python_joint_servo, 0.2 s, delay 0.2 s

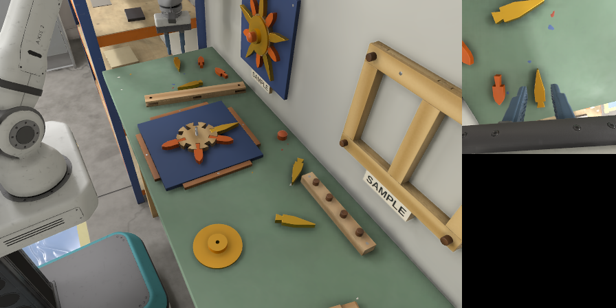R joints -30 36 87 0 58 136, 579 294 77, -1 -1 -100, -96 28 0, 35. Torso joints 449. Camera 192 -730 639, 36 61 -70, 86 -51 0
arm.servo_j([-0.520, 0.624, 1.521, -0.006, 1.004, 2.380])
arm.gripper.move(0.035)
torso.move(0.449)

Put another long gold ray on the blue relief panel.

arm.servo_j([-0.562, 0.718, 1.417, 0.000, 1.008, 2.415])
